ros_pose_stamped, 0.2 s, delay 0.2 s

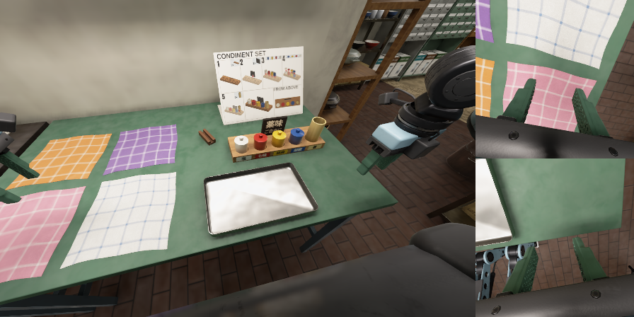R 376 -392 161, 0 -1 -100, 7 -100 1, 48. L 475 392 180, -1 0 -100, -100 0 1, 51. Base. Head -12 48. Camera 204 -15 463, 65 -14 -74, -21 -98 0
right_pose: {position: {x: 0.3760, y: -0.3916, z: 0.1612}, orientation: {x: 0.999, y: 0.037, z: 0.002, w: 0.006}}
right_gripper: {position: 0.0485}
left_pose: {position: {x: 0.4748, y: 0.3925, z: 0.1797}, orientation: {x: 0.708, y: -0.706, z: -0.003, w: 0.001}}
left_gripper: {position: 0.0506}
base: {forward: 0.0000, left: 0.0000, turn_left: 0.000}
head: {pan: -0.209, tilt: 0.840}

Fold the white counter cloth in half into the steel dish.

right_pose: {position: {x: 0.3771, y: -0.3924, z: 0.1605}, orientation: {x: 0.999, y: 0.037, z: 0.001, w: 0.005}}
left_pose: {position: {x: 0.4763, y: 0.3917, z: 0.1793}, orientation: {x: 0.708, y: -0.706, z: -0.004, w: 0.002}}
base: {forward: -0.0433, left: 0.0281, turn_left: 0.010}
head: {pan: -0.209, tilt: 0.841}
